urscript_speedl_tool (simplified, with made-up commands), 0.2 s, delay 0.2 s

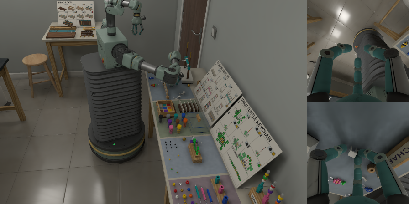R 181 1047 1616, 0 100 0, -97 0 -24, 19, tips 0 -36 147, 8 4 147, -7 4 147. L -124 831 2117, 0 100 0, 95 0 -31, 32, tips 0 24 146, 21 -12 147, -21 -12 147. Base. Camera 1867, 2 61 80, 100 -3 0

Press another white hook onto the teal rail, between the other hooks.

right: speedl(in_tool([0.000, 0.000, 0.000, 0.00, 0.00, 0.00]), a=5)
right: rq_move(224)
right: set_thumb([0.000, 0.015, 0.009])
right: set_index([0.000, 0.000, 0.000])
right: set_middle([0.000, 0.000, 0.000])
left: speedl(in_tool([0.000, 0.000, 0.000, 0.00, 0.00, 0.00]), a=5)
left: rq_move(197)
left: set_thumb([0.000, 0.000, 0.000])
left: set_index([0.000, 0.000, 0.000])
left: set_middle([0.000, 0.000, 0.000])
set_base([0.000, 0.000, 0.00])
